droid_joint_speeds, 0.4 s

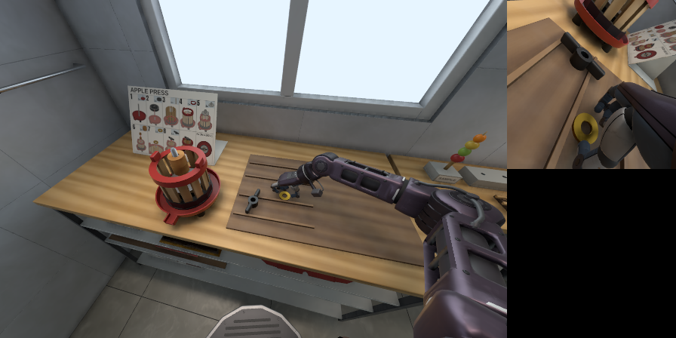R joints 70 51 -85 93 97 -48 -34, 507 -136 14, 0 0 -100, 37 93 0, 29, tips 13 11 91, 13 68 92, 5 37 62, -8 34 56, -18 33 50. Torso joints 602. Base. Camera 133 -6 526, 71 -3 -70, -4 -100 0

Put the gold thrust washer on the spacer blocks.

[-0.03, 0.00, 0.00, -0.02, -0.01, 0.02, -0.02, 0.64, 0.000, 0.000, 0.000, 0.000, 0.000, 0.000, 0.000, 0.000, 0.000, 0.000, 0.000, 0.000, 0.000, 0.000, 0.000, 0.000, 0.000, 0.000, 0.000]
